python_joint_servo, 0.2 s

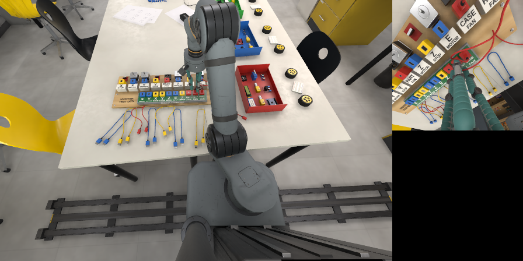R joints -30 16 33 94 -16 63 -7, 573 172 80, -2 1 -100, 5 -100 -1, 25. Torso joints 636. Base. Head 0 63. Camera 4 169 699, 45 0 -89, 0 -100 0
arm.servo_j([-0.520, 0.287, 0.569, 1.641, -0.281, 1.106, -0.127])
arm.gripper.move(0.025)
torso.move(0.636)
base.move(0.000, 0.000, 0.000)
head.move(-0.001, 1.101)

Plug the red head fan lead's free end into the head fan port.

arm.servo_j([-0.489, 0.262, 0.523, 1.609, -0.286, 1.196, -0.219])
arm.gripper.move(0.026)
